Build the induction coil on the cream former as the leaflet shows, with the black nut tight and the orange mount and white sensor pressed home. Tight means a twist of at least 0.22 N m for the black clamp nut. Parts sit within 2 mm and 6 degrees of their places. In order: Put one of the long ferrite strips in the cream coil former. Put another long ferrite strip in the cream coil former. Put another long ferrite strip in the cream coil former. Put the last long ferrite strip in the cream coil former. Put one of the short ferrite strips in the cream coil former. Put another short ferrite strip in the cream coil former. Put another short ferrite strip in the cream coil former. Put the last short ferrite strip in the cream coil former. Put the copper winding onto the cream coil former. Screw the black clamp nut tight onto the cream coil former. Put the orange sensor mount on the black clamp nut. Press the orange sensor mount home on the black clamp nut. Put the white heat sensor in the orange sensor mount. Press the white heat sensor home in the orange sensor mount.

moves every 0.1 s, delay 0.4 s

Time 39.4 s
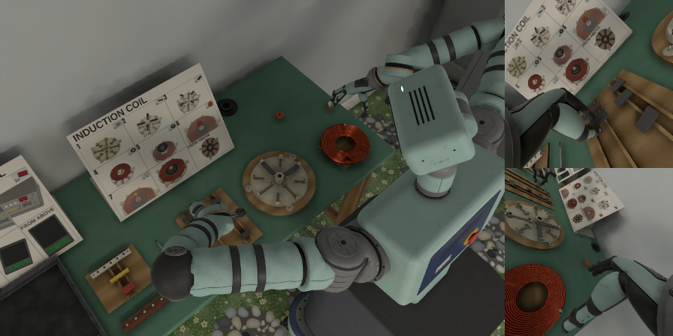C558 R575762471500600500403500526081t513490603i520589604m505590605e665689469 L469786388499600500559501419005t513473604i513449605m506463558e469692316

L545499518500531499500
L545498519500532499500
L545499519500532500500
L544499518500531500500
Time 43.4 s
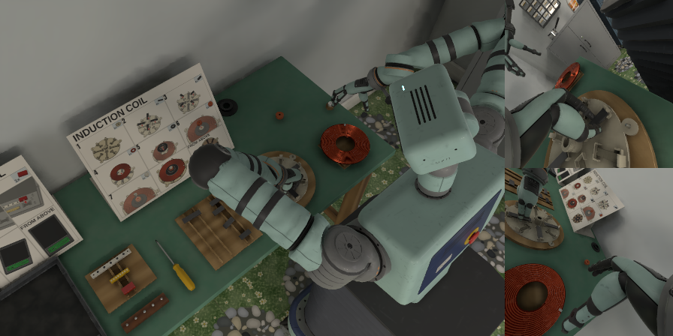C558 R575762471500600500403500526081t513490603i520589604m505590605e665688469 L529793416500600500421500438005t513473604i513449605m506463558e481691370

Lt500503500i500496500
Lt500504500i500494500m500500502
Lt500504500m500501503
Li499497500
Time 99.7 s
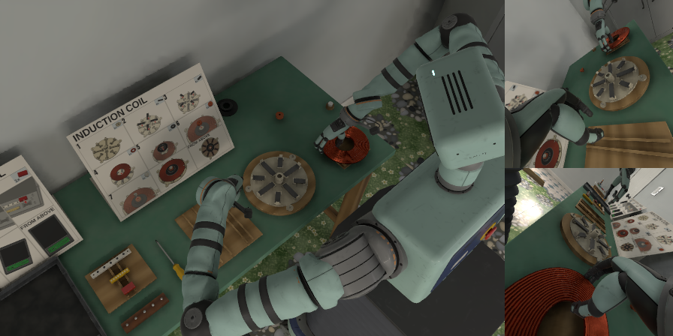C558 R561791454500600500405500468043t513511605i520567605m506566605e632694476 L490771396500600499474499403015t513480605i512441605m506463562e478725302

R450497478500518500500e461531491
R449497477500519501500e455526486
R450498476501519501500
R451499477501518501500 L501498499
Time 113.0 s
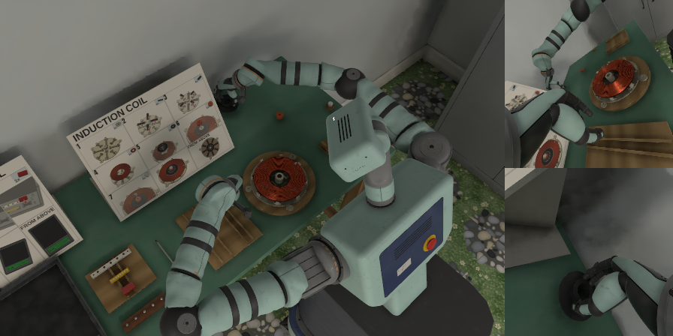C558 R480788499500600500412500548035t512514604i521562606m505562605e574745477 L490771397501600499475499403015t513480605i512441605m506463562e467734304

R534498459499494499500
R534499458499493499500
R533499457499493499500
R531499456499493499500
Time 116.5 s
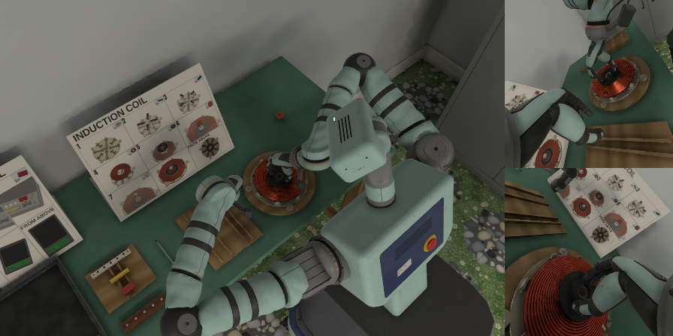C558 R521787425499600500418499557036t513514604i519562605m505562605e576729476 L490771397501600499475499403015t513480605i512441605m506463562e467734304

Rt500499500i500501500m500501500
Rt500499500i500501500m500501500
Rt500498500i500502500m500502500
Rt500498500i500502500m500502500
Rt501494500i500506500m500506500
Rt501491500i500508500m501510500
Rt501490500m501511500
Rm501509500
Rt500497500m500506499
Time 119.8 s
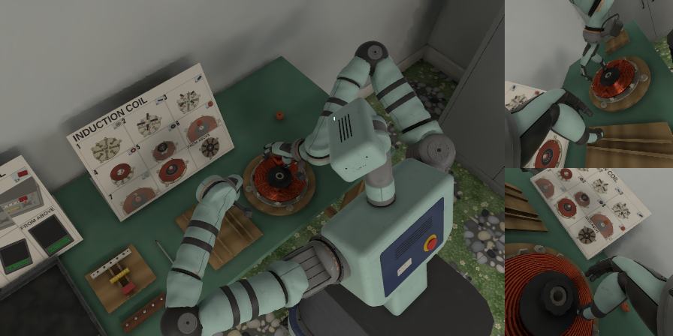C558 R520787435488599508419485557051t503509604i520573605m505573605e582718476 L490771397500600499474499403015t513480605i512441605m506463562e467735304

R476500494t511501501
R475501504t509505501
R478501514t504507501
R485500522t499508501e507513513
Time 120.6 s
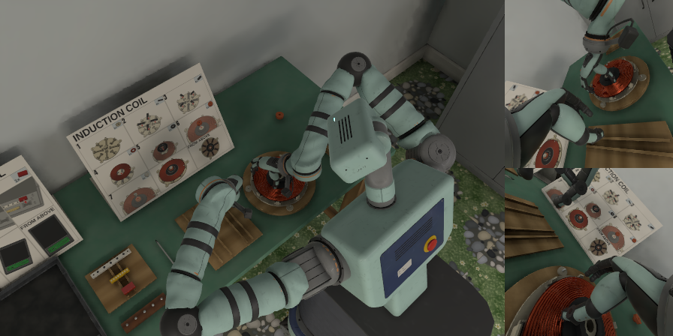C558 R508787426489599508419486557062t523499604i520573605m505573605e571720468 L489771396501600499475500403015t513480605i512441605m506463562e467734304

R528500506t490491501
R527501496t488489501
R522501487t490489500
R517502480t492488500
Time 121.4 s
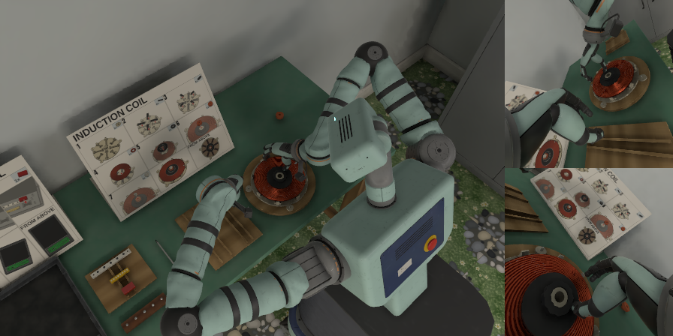C558 R521787434488599508419485557051t510510604i520573605m505573605e581718475 L490771396501600499475499403015t513480605i512441605m506463562e467735304

R477502493t505493500
R476502503t507496501
R479502513t509500501
R485502521t508504501
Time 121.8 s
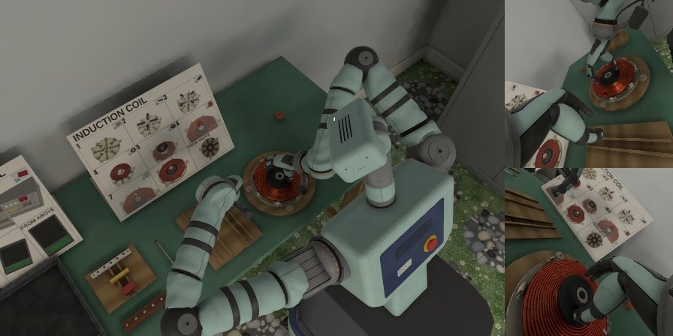C558 R518787424489599508419486557058t504503603i520573605m505573605e572717467 L490771396501600499475499403015t513480605i512441605m506463562e467734304

R495502526t506507501e512511516
R504502527t501509501
R514502523t498509500
R523502517t496507500
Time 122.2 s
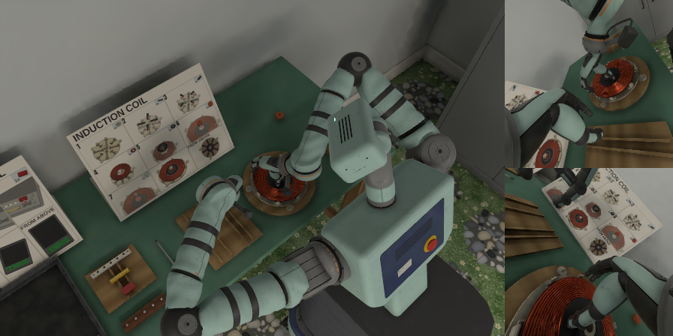C558 R509787425489599508419487557066t510495604i520573605m505573605e570719467 L490771396500600499475499403015t513480605i512441605m506463562e467734304

R527502507t495503500
R528502497t494499500
R524501487t494495500
R517501479t495493500
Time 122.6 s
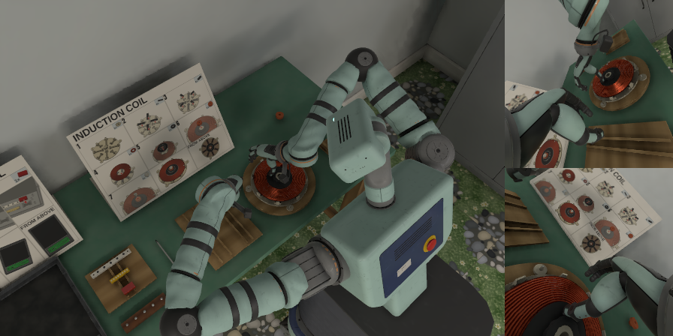C558 R511787436489599507419487558054t519507604i520573605m505573605e580721475 L489771396501600499475499403015t513480605i512441605m506463562e467735304

R507501474t497491500
R498502473t499490500
R488502477t501491500
R481501484t503491500
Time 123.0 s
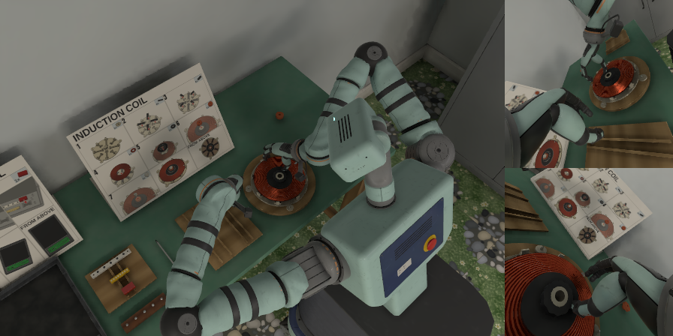C558 R521788434488599508419486557048t512512604i520573605m505573605e581718475 L490771397500600499475499403015t513480605i512441605m506463562e467735304

R477501494t505492500
R475501503t507496501
R479501513t507500501
R484502519t506503501e505512511
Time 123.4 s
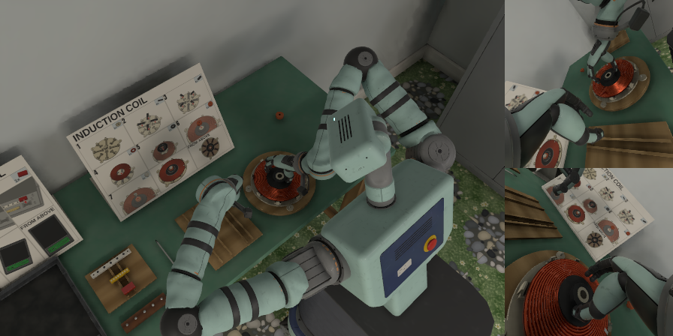C558 R518788424489599508419486557055t507506604i520573605m505573605e571718467 L490771396500600499475499403015t513480605i512441605m506463562e467735304

R492502515t504506501
Rt502508501
Rt500510501
Rt499512501
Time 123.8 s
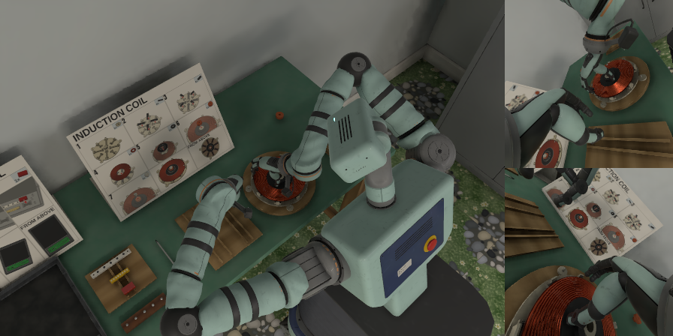C558 R509788425489599508419487557064t512497604i520573605m505573605e570719467 L490771396500600499475499403015t513480605i512441605m506463562e467735304

R500501501t499513501
R500498501t499513500
R501496499501499501500t498511500
R504495489501494501500t498504500
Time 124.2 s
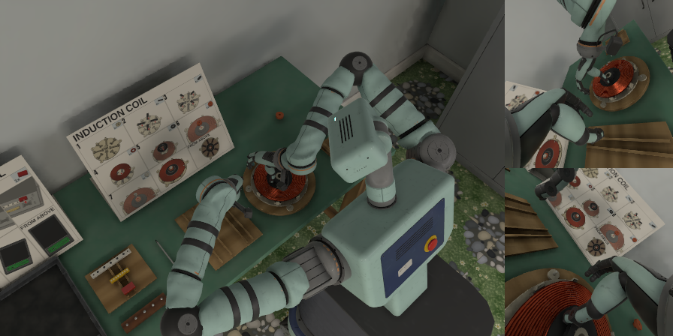C558 R507788428489599507419487557064t516497604i520573605m505573605e571721469 L490771396500600499475499403015t513480605i512441605m506463562e467734304

R509496479500488500500t498497500
R516498479499486498500t499495500
R521500486498486497500
R523501495498486496500t500497500
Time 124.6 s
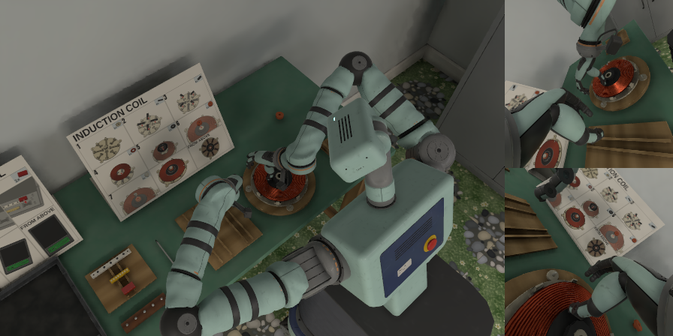C558 R507787428488599508418486556050t514510605i520573605m505573605e571720469 L489771397501600499475499403015t513480605i512441605m506463562e467734304

R523502504498486495500
R518502512498486493500
R513502515498487493500
R507502510498492496500
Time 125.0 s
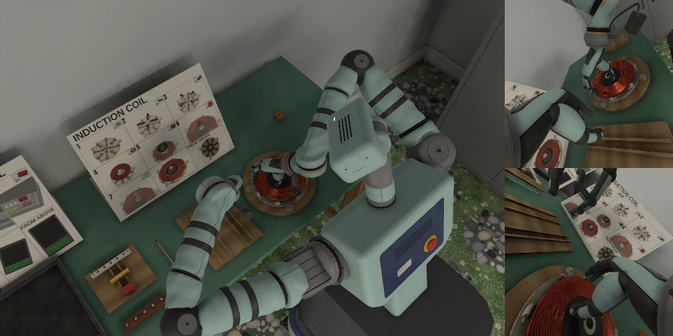C558 R513787420490599505409489540054t513507605i520573605m505573605e574720471 L490771396501600499475500403015t513480605i512441605m506463562e467734304

R503501503
hold
hold
hold
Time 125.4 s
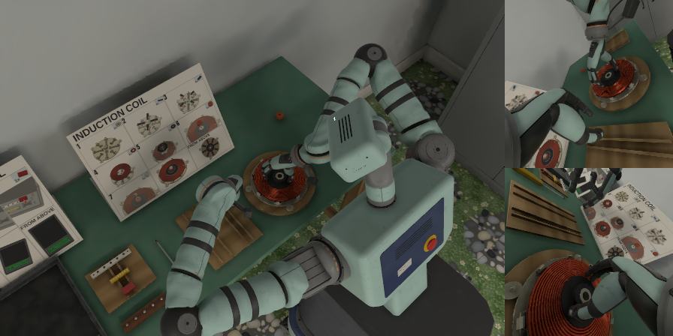C558 R521788425499600500402498519055t513506605i520573605m505573605e586723480 L490771397501600499475499403015t513480605i512441605m506463562e467734304

hold
Rt500505500i500495500m500494500
Rt500511500i500489500m500489500
Rt500511500i500488500m500488500
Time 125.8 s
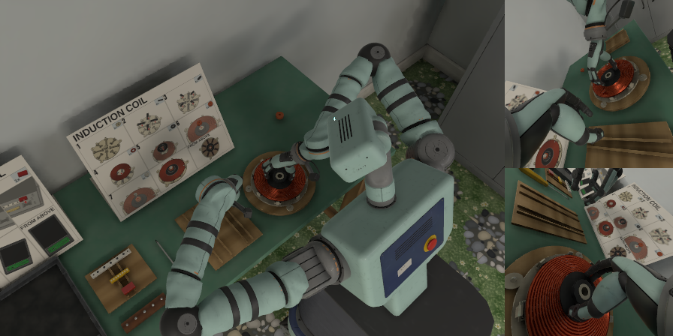C558 R521789425499600500402499518055t513505605i520573605m505573605e586723480 L490771396501600499475499403015t513480605i512441605m506463562e467734304

Rt500511500i500488500m500488500
Rt500507500i500487500m500496500
Rt500507499i499497499m500496499
R502500500t501518496i498494498m500492497
Rt502527492i498491496m499488495
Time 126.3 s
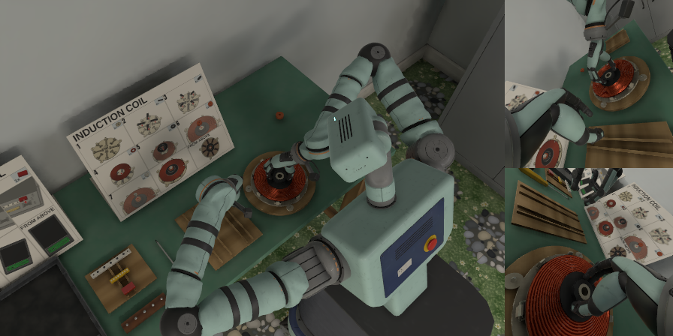C558 R521788425499600500402499518038t513513605i521563606m505564606e586723480 L490771396501600499475499403015t513480605i512441605m506463562e467734304

Rt502525493i498489497
Rt503527493i498486497m499484496
R501499501500506500500m500484496
R501499501500517500500
R501499500500525500500
R502500500500528500500
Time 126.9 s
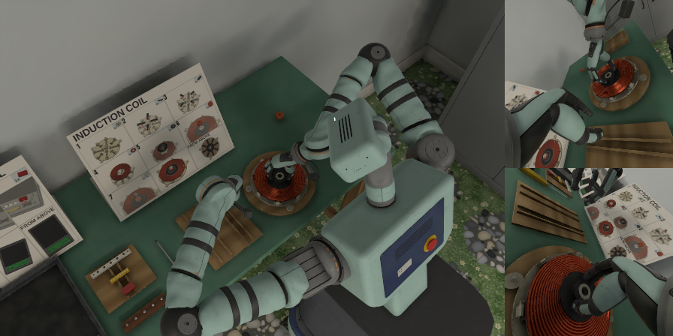C558 R521789425499600500402499518035t513515604i520562605m505563605e586723480 L490771396501600499475499403015t513480605i512441605m506463562e467734304

R502500500500528500500
R502500500501527500500
R503500501500521499500
R503499500500511499500t511527493m499485495
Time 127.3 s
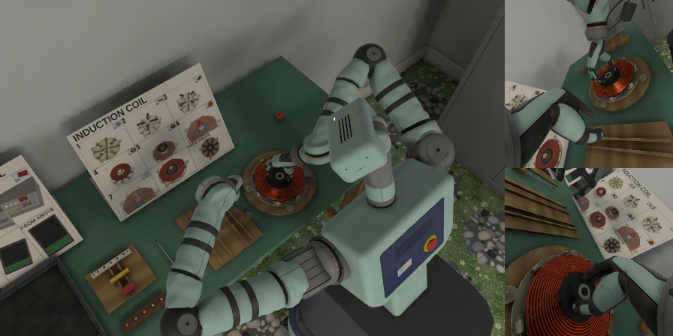C558 R521789425499600500410500544035t510514604i521561605m505563606e579720475 L490771396501600499475499403015t513480605i512441605m506463562e467734304

hold
Rt514527493
hold
Rt515527493
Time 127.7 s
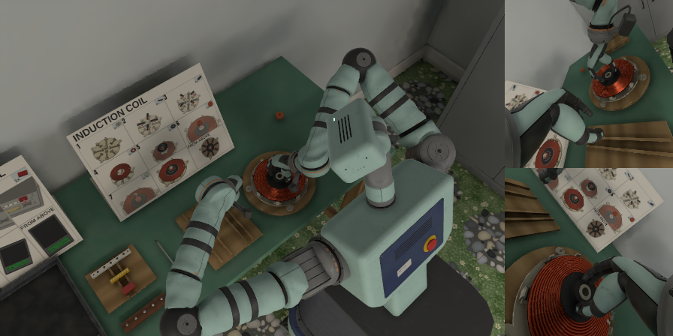C558 R521789425499600500429499571034t505515604i521560605m506563606e573718469 L489771396501600499475499403015t513480605i512441605m506463562e467734304

hold
Rt503513498i498493499m499492498
R503500501t493499500i501500500m500499500
Rt493498500i500501500m500501500
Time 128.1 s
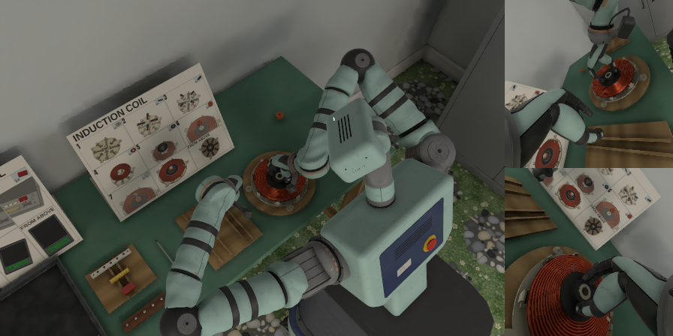C558 R521789425499600501430499571035t509515604i521561605m506563606e572718468 L489771396501600499475499403015t513480605i512441605m506463562e467734304

Rt494498499i500502500m500501500
Rt496498499i499502500m500502500
Rt498497499i499502500m500502500
Rt501493500i499509500m500508500
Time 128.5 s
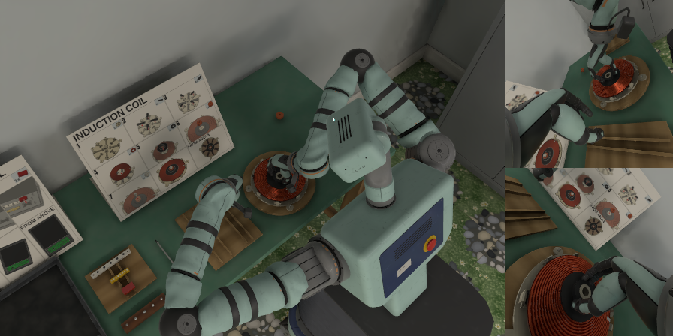C558 R521789425499600501430499572036t512514605i522561606m506564606e572718468 L490771396501600499475499403015t513480605i512441605m506463562e467734304

Rt504495500i499509499m499509499
Rt504497501i499509499
Rt504500501i499506499m499505500
R501494503t503501500i499501500m499501500
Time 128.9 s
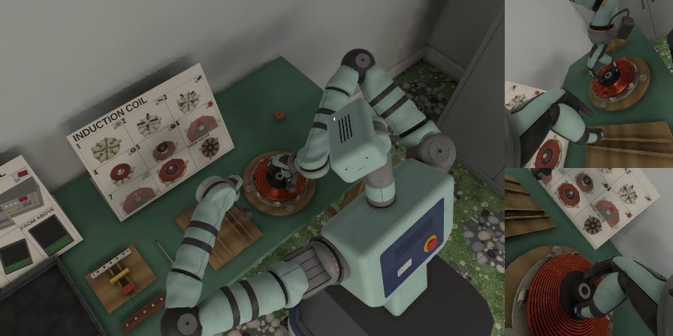C558 R521789425500600501431499572041t507512604i521564606m506566605e572718468 L490771396501600499475499403015t513480605i512441605m506463562e467734304

R501485508t504502500i500498500m500497500e511498508
R502482519t502501500i500496501
R504487536m500496500
R505493548i500498500
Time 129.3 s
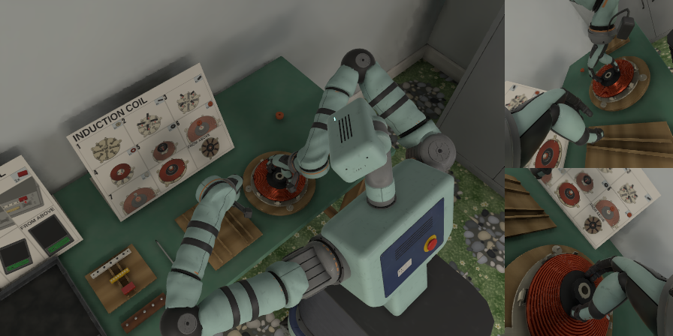C558 R521789426500600500431500572055t511507605i520574605m505575605e573717469 L490771396501600499475499403015t513480605i512441605m506463562e467734304

R505497553
R505498555500499500500
R505498555
R505499554t499500500
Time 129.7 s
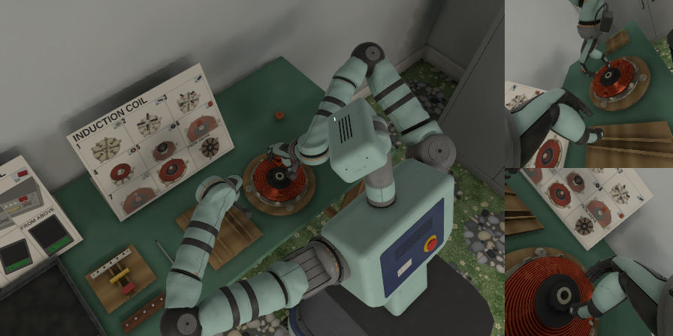C558 R522783437500600500431500572050t513508605i520571606m505571605e586717477 L490771396501600499475500403015t513480605i512441605m506463562e467734304

R505499554
R505502551
R504506547501499501500
R503509536
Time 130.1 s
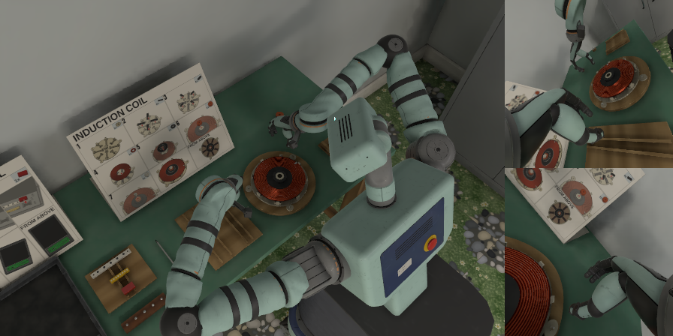C558 R523783459500600500430500571049t513508605i520570605m505570605e599720484 L490771397501600499475500403015t513480605i512441605m506463562e467734303

R503513521
R502512509
hold
R501500499
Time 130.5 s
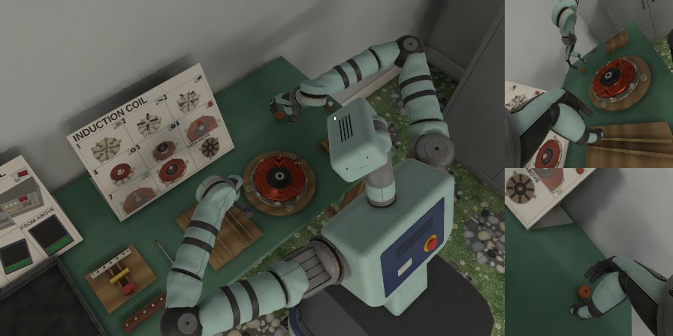C558 R525785484500600500429500571049t512508605i520570605m505570605e613725489 L490771397501600499475499403015t513480605i512441605m506463562e467734303

hold
hold
hold
hold
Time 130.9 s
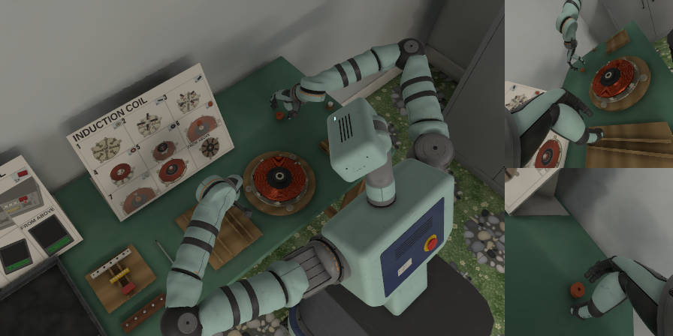C558 R525789488500600500429500571049t512508605i520570605m505570605e613727489 L490771397501600499475499403015t513480605i512441605m506463562e467734303

hold
R500498499
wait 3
R498505502t500505500i500495500m500495500
R496510505499500500500
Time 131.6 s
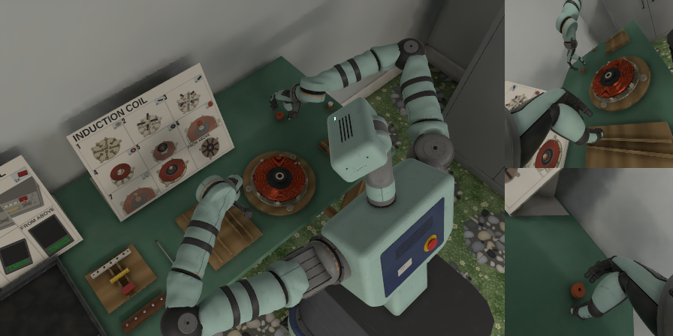C558 R525789487500600500429499571049t512508605i520570605m505570605e613727489 L490771397501600499475499403015t513480605i512441605m506463562e467734303

R497511504
R500510502500501500500i500499500m500499500
R501505500t501510499i500495500m500496500
Rt500502500i500499500m500499500
Rt501511498i500494499m500494499
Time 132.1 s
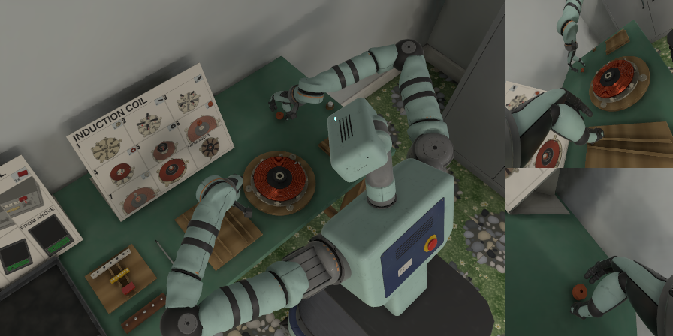C558 R523792489500600499429500571042t512512605i520566605m505566605e611730490 L490771397501600499475499403015t513480605i512441605m506463562e467734303

Rt500497500i500502500m500501500
Rt500501500i500498500m500498500
Rt499502501i500494501m500494501
Rt500508500i500489500m500489500
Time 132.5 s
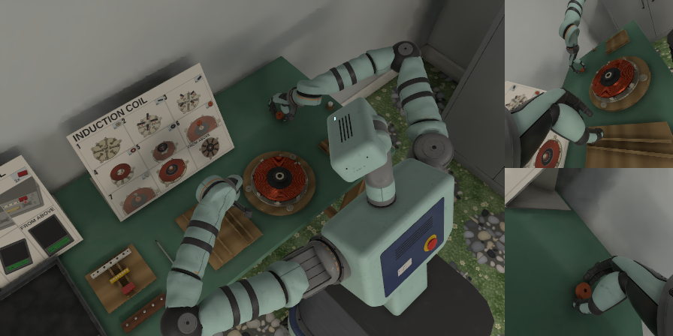C558 R523795489500600500430500571033t513518604i520563605m505564605e611730490 L490771397500600499475499403015t513480605i512441605m506463562e467734303

Rt500502500i500499500m500499500
Rt501508498i500498499m500498499
R501499500t501514496i499497498m500496497
Rt501516495i499493498m500493497
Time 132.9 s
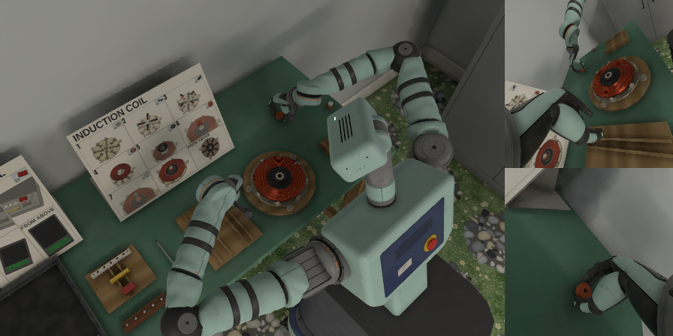C558 R523795489500600500430500571027t513520604i520559605m505559605e611730490 L490771397501600499475499403015t513480605i512441605m506463562e467734303

Rt501513496m500492497
R501497499
R501487499t500506499i500497500m500495499
R501477498
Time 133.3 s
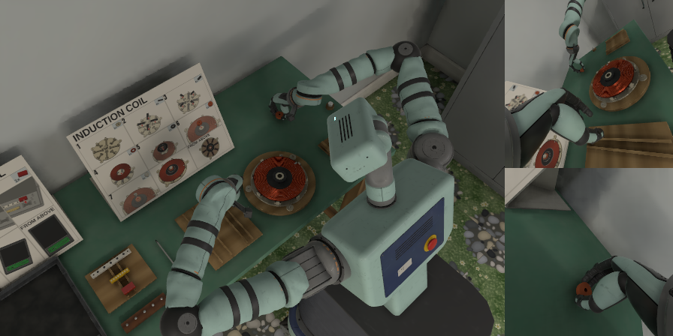C558 R523795489500600500430500571020t513525604i520556605m505558605e611731490 L490771397501600499475499403015t513480605i512441605m506463562e467734303

R501472489500499500500i500497499
R500472478t500508498i499495499m500495499
R499478465500499499500
R499487455500498499500
